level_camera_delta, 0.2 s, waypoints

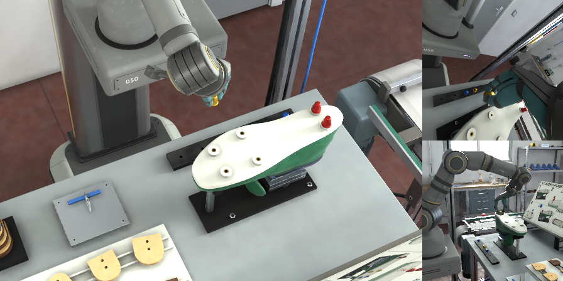R 50 975 795, -1 100 0, 48 0 88, 7, tips 13 29 104, 20 47 105, 5 51 106. Base. Camera 1223, 4 81 58, 100 -5 0

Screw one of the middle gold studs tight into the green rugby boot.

R547508475500479499493t501510497i499497499m500493497
